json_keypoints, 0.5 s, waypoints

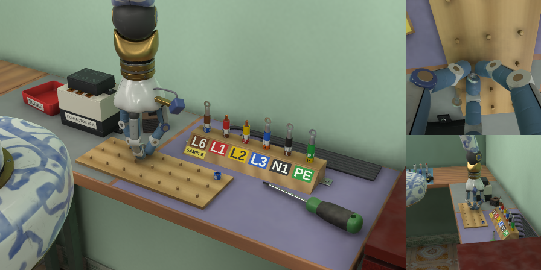R 453 76 741, 0 0 -100, -86 50 0, 7, tips 0 -12 147, 9 6 148, -10 6 147. Base. Camera -151 -544 1243, 69 54 -48, 62 -78 1
{"arm": {"points": [453.2, 76.1, 861.3, 464.5, 69.4, 741.2, 441.0, 83.2, 741.3], "thumb": [0.0, -12.1, 147.3], "index": [9.5, 5.5, 147.5], "middle": [-10.3, 5.7, 147.5]}, "base": [0.0, 0.0, 0.000]}

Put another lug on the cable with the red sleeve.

{"arm": {"points": [459.3, 68.3, 881.3, 468.9, 62.7, 761.3, 449.0, 74.3, 761.3], "thumb": [0.0, -11.2, 146.7], "index": [7.3, 4.8, 146.3], "middle": [-8.4, 4.4, 146.2]}, "base": [0.3, -0.2, 0.000]}
